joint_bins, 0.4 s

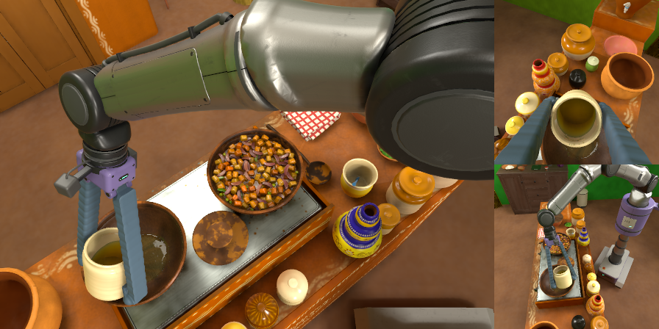R joints 21 60 60 32 58 86, 984 -178 304, 26 38 -89, 82 -57 0, 110. Torso joints 382. Camera 651 -5 1044, 7 -49 -87, -100 -1 -7

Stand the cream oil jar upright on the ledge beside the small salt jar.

126 125 131 120 127 133 135 128
